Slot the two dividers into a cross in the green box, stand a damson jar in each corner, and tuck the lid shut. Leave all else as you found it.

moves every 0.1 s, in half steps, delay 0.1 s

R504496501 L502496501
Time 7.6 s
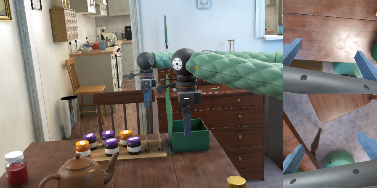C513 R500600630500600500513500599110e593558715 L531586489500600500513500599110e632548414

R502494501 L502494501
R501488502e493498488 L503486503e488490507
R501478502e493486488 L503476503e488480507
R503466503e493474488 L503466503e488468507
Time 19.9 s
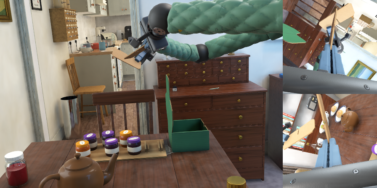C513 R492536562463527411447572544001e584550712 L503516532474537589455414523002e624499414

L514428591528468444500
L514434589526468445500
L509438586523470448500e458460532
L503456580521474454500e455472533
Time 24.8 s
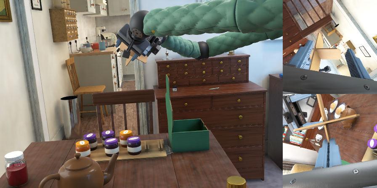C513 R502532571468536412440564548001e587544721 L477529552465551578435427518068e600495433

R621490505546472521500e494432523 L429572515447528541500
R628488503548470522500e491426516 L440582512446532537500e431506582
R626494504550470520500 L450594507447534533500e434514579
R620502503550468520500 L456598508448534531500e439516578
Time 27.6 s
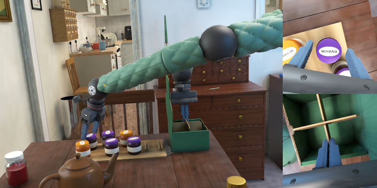C513 R539610571500595470400499497001e578541706 L436612559469594516544500590068e562518497

R502538501
R500528500
R502514501
hold
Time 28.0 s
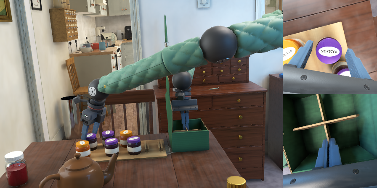C513 R539617571500595470400499498001e579544706 L436612559468594516544500590068e562518498

hold
R502498501500500500514 L504494501500500500475
hold
hold
hold
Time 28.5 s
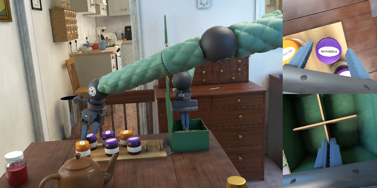C513 R539617571500595470400499498015e579544706 L436612559469594516544500590056e562518498

hold
hold
hold
hold
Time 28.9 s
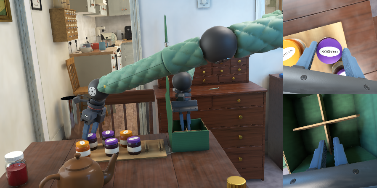C513 R539617571500595470400499498015e579544706 L436612559469594516544499590052e562518498

hold
hold
hold
R502466501 L502466499
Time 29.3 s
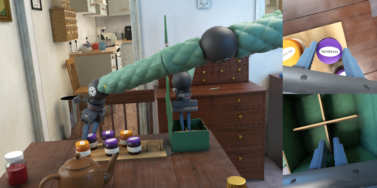C513 R539617571500595470400499498015e579544706 L436612559469594516544499590052e562518498

R503436503500500500540 L504436499
R503416513500502500540 L508408494499502502500e496468501
R504420530500506500540 L520408487e499460489
R508446569500512500536 L540418461500502500500
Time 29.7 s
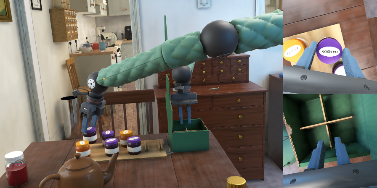C513 R539605573500595470400499499043e579537710 L436600558468593516545500589052e564508491

R508474606499518502500e545482590 L564438435500504500500
R507492631500520500500 L580456414500506500500
R501492631500522500500 L586462408500508500500
R471496617500526500500 L589468406501506498500e553486399
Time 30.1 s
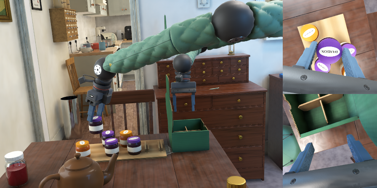C513 R540600594496595470401499511068e590534730 L449588545468593517548500588052e573498468

R434496596500528500500 L590468403501506498500e556482404
R397496556500526500500 L589470405499506498500
R381496518500524500500e468500460 L589472406499508498500
R372498491499522502500e450504434 L592474409500508500500
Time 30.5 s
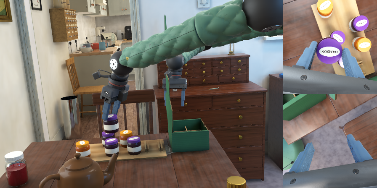C513 R525599610490595471404499529068e593532734 L467582526470594518551500586052e588493446

R370496476499522502500e444508420 L599472414500508500500
R382494454498522501500e439510406 L612476434500506500500
R387492437498524501500 L625480456501506498500
R395492423497522503500 L631490479501508498500e574504438
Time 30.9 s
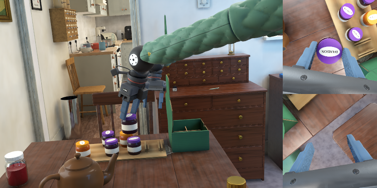C513 R499599604486595472410500544068e582533718 L489578510470593519556501583052e608491426

R403492415497522503500 L630494495500508500500e564502451
R405494409497522503500 L634496502498506499500
R404492406497522503500 L636496505498506499500
R408492408497522503500e453502350 L636500511501508498500e565516462
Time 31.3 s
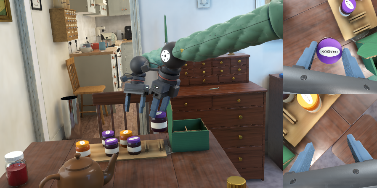C513 R478599587481594473418500558068e571534694 L515577509471594520559501581052e624492414

R413492411499520504500 L631502522501508498500e552512469
R432492431499516504500 L603508554500508500500e510508494
R452496449498512501500 L576516592500508500500e461504522
R473496478 L535522618501508498500e413496550
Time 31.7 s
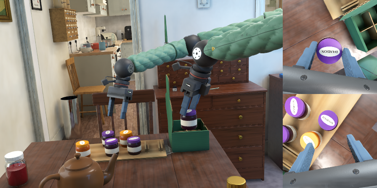C513 R462598571477594475427500568068e566533672 L538579516472593522564501577052e630493411

R491496493499502502500 L505522628501508498500e389496571
L492524631500508500500e384500580
L493522621499506502500e394504580
L496514595502504501500e416506570
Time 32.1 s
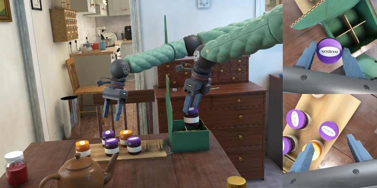C513 R459598569476594474428500569068e565532670 L539585541474594523568500574052e609492425

R505492497 L497508570502504501500
L500502535
hold
L502494501
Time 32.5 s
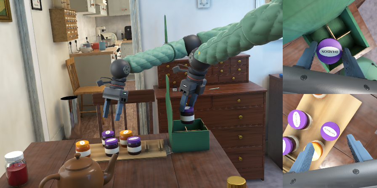C513 R459598568476594475428500569068e565532670 L538587553474594524569500572052e601492432

hold
hold
hold
R492518492 L485514500
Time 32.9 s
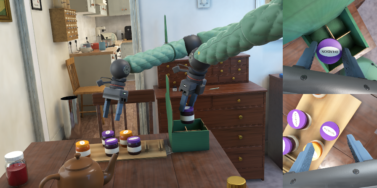C513 R459598569476594475428500569068e565532670 L538587553474594525569500572052e601492432

R481538480 L469534500
R480550474 L461550497
R481548478 L467556499e472530525
R491540489 L483560501e475530524
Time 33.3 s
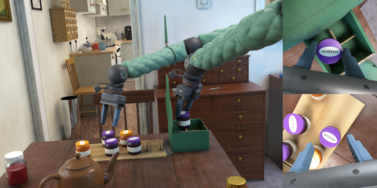C513 R456606564476594475428500569068e565537659 L532595553475594525569500572052e598497435

R498530499 L498558506e478530521
R503514503 L507550506
L507544506
L506538502
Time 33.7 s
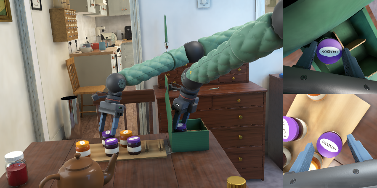C513 R454612563476594475428500569068e566539658 L531607553474594524569500572052e595502437

L502526501
L502512501
hold
hold
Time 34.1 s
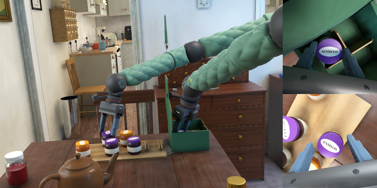C513 R454612563476594475428500569068e566539657 L531613553474594524569500572052e594505438

R503494503499500502475 L501494502498500499510
L502496501498500499506
R504496501500500500500
hold
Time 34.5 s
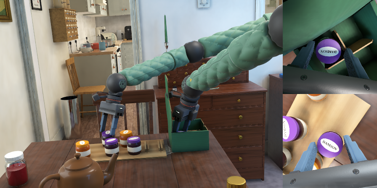C513 R454612563475593475428500569052e566539658 L531612553475594524569500572058e594504438

hold
hold
R503466503 L503466503
R503434503 L505434497500500500510e505470495
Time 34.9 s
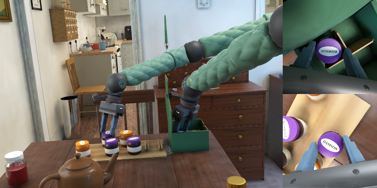C513 R455612563475594475428500569052e565539658 L531612553475594524569500572058e594504438

R508408508 L511414474
R522404519 L521410448498500499500
R546420544e501474565 L530414421497500497500
R570438568e509480600 L532412407495500496500e578466437
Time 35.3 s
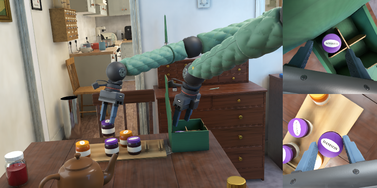C513 R457595566475594475428500569052e565530669 L533596546475594523569501572068e605495428

R586456586e521492618 L533416403495500495500e581472440
R592464592e529496618 L525416403495500495500e583476442
R596468595e537496619 L491424406495500495500e558484464
R596468594e541496611 L450436419493500494500
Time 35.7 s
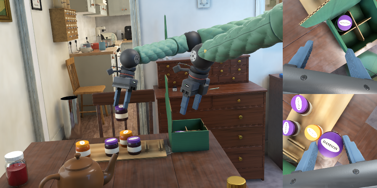C513 R475587583475593475428499569052e571527698 L539579526478595521569500572068e623489415

R592468592e547496607 L408462451494500492500
R595470591e549490601 L380486483493500494500
R602472587e553492598 L369510507493502494500
R610474573e556496590 L377526524495500496500
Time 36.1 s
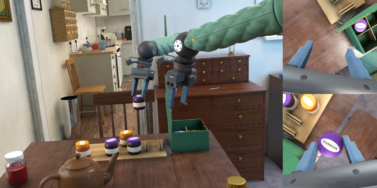C513 R494580601475593475428499569052e582524721 L519573517483597517569500572068e613486423

R624478554e554500580 L394548543495500496500
R630484532e547500563 L417568558494500498500
R634492513e538502548 L433580568494500498500
R633500494e528510533 L441586571497500497500
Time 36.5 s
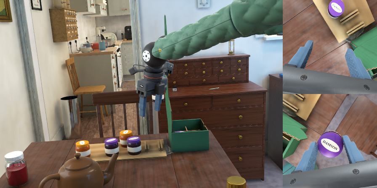C513 R518577611475593475428499569052e593523737 L498584525486598514570500572068e594490440

R612508455e498518493 L454572562496500499500
R583516419e467522455 L469552543
R546522386e440524419 L486526521
R515524373 L496508505500500500500
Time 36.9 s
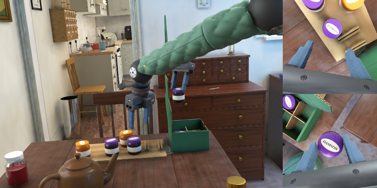C513 R539580600475594475428500569052e589526731 L489597536487599512570500572068e584495451

R500522367
R495520376
R496516403e454522404
R498510433e469514431
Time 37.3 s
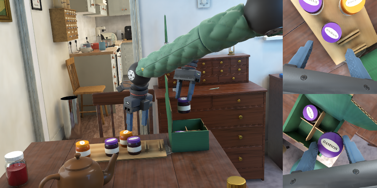C513 R538585574476594475428500569052e577531709 L488598537488599512570500572068e583495452

R501502467e485510465
Re494508484
R501496502
hold
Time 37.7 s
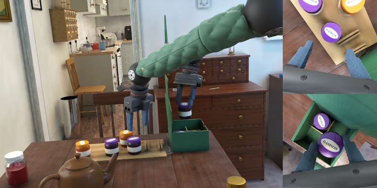C513 R538587567476594475428500569052e575531705 L488598537488599512570500572068e583495452

hold
hold
R486514504 L492518512
R469534508 L481538524
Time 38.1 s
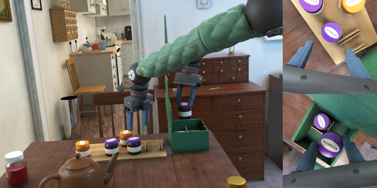C513 R538587567476594475428500569052e575532705 L488598537488599512570500572068e583496452

R462552510498502499500 L477552529
R468556510 L479548523500498500500
R486556504e503530488 L490540514e477534537
R500556500 L498528506
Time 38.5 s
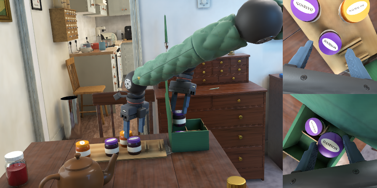C513 R530598569476594474428501570052e576538704 L483609541488599512569500572068e578503459

R507550498 L502512501
R507544498
R504536499
R501526502
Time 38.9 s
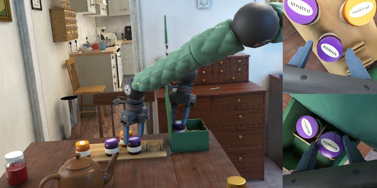C513 R531609568476594474428500570052e577544703 L483612541488599512569500572068e578503459

R503512503
hold
hold
R502496501500500500510 L504496501500500500475
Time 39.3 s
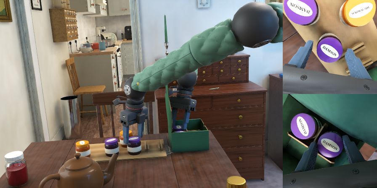C513 R531612568476594474428501570052e578545703 L483612542488599512569500572068e578503459

R501496502500500500506
R501496502
hold
hold
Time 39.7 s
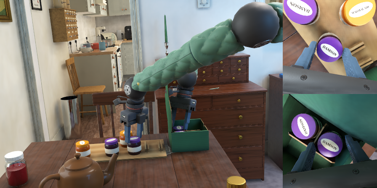C513 R531612568476594474428501570058e578545703 L483612542488599512569500572052e578504459

hold
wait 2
R502468501 L502468501
R505438505500500500510e491468502 L502440501
R509416527 L505414497
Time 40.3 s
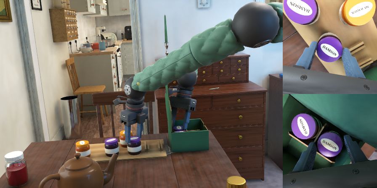C513 R531609568476594474428501570058e577542704 L483609542488599512569500572052e579501458

R516412552499502502500 L511410489e507470491
R523412579 L526412468e523468469
R528412593500502500500 L543424443e537474450
R528416599501504498500 L556440418e552478434
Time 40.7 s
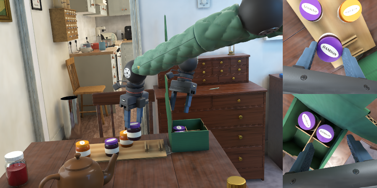C513 R534592580475593474429500571068e582532718 L487592537488599512569500572052e585492449

R520416599500504500500 L561446407
R492426589500504500500 L568454407
R453434580500504500500 L575458409
R411460550500504500500e501476504 L589464427e575494432
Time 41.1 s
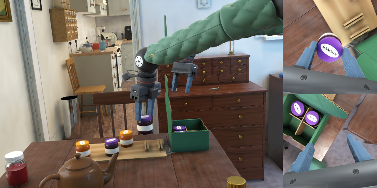C513 R535575599474593475431500572068e590523733 L500582518487598512569500572052e602489431

R384482521500504500500e477488471 L604474446e573494440
R373498493500504500500e459500441 L616482470e571500445
R378508474500504500500e450510426 L621492490e563508453
R390520448499504502500e444518405 L625498512e551506467
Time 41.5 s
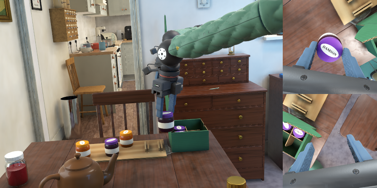C513 R511573602474593476433501574068e584521725 L521578509487598512569500572052e620488418

R408530428499506502500e441526392 L617502535
R423538412e442526382 L591508569
R429544399499504502500 L566516599
R434546396499504502500 L536522616
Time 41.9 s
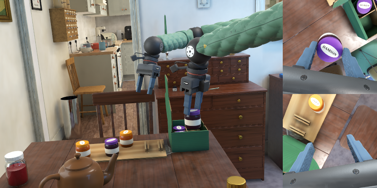C513 R492579586473593476435501576068e573525704 L542579518487598512569500572052e621488417

R437546397499504502500 L518524619500502500500e403500572
R439542393499504504500 L513520622e401498580
R439542391499504504500 L515516618e407500580
R442542396 L512512591e427506567
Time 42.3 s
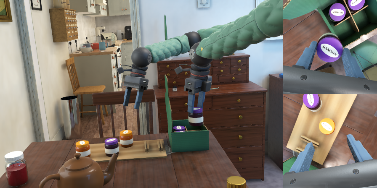C513 R478589565472593477437501578068e566530678 L546585542488599511570500572052e603487431

R447538402501504502500 L509508563e446508553
R458530420 L505502533
R471520442 L504498514
R485512473
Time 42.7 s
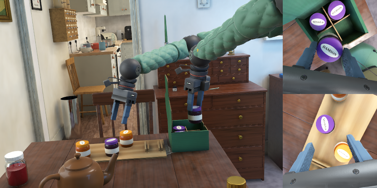C513 R467596547471593478439500579068e564532656 L547587553488599512570500572052e596487437

hold
hold
hold
hold
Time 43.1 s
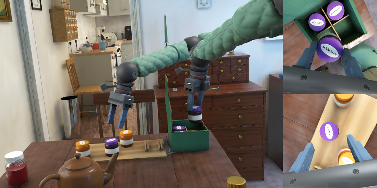C513 R466598545471593478439500579068e564533654 L547587554488599512570500572052e596487437

hold
R503496497 L502496499
R503496497
L502496501
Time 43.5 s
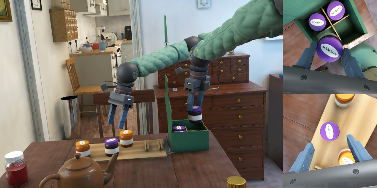C513 R466598544471593478439500579068e564533653 L547587553488599512570500572052e597487437

hold
R503496503
hold
R497508497 L504508501
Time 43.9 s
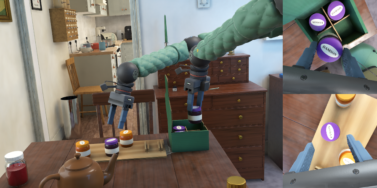C513 R466598544471593478439500579068e564533653 L547587553488599512570500572052e596487437

R485528487 L508530500
R478544481498502499500 L508550500
R478548483 L506560500e484536512
R484542491e508524434 L504558501e481532517
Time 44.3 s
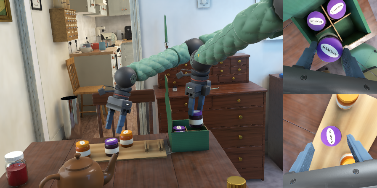C513 R462605541471593477440501580068e565537645 L547595553488599512570500572052e595492438

R493536496 L503556505
R499518502 L501548504
R506508502 L503546505
L501534504
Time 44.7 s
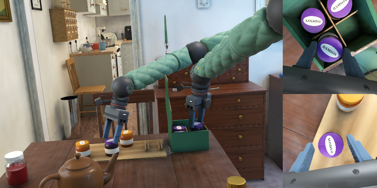C513 R460612540471593477440501580068e566539642 L547607553488599512570500572052e592498440

L501526502
L502516501
hold
hold
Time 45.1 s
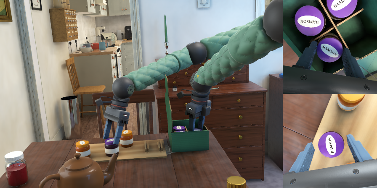C513 R461612540471593477440501580068e566539642 L547613553488599512570500572052e591501441

R501494502500500500475 L501496502500500500510
L501496502500500500506
Le494498507
R504496501
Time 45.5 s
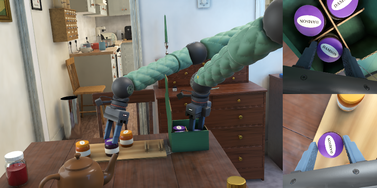C513 R460612540471593477440501580052e566539641 L547613553488599512570500572058e591500441

hold
hold
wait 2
R503496503
R505496505 L503498503
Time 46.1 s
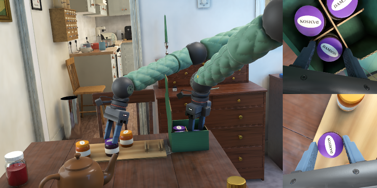C513 R460612540471593477440500580052e566540641 L547613553488599512570500572058e591500441

hold
hold
hold
R501466502 L501470502
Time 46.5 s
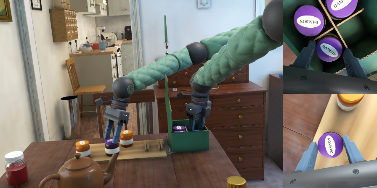C513 R461612540471593477440501580052e566540642 L547613553488599512570500572058e591500441

R503434503 L500440500500502500472
R506408508e494462500 L496416493500508500500
R515406519e491458516 L488406482502516501500
R529414545499498502500 L477398471506528502500
